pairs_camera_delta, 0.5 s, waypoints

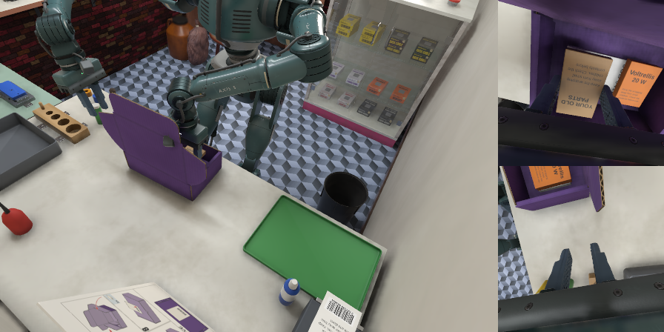R -421 -161 822, 14 75 65, -47 63 -62, 29. L -173 -27 836, -9 67 74, -87 -41 26, 56. Base. Camera 1495, 8 -66 -74

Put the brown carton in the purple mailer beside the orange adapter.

R: position x=+0 y=+0 z=+0 | L: position x=-4 y=+31 z=+33 rotation rx=+0.1 ry=+0.0 rz=-0.1 grip=+10 | base forward=+0 left=+0 turn_left=+0.0
